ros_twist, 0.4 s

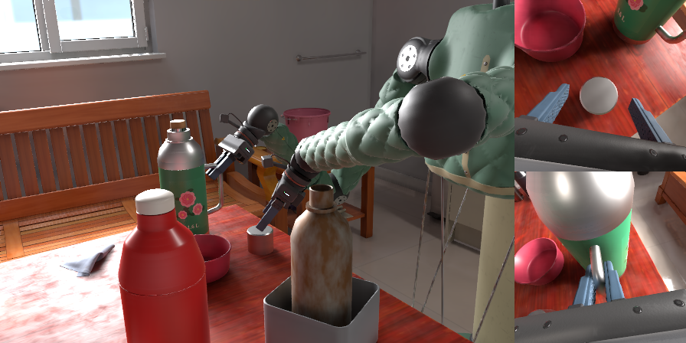R 734 -301 167, 78 8 -62, 9 -100 0, 13. L 656 -118 89, 51 -31 -80, -53 -85 0, 90. Base. Camera 1090 975 573, -34 -89 -29, -93 37 -4

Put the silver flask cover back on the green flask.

right_twist: {linear: {x: 0.001, y: 0.000, z: -0.001}, angular: {x: 0.00, y: 0.00, z: 0.00}}
right_gripper: {position: 0.000}
left_twist: {linear: {x: 0.026, y: -0.016, z: -0.114}, angular: {x: 0.00, y: 0.00, z: 0.00}}
left_gripper: {position: 0.090}
cmd_vel: {linear: {x: 0.000, y: 0.000}, angular: {z: 0.000}}
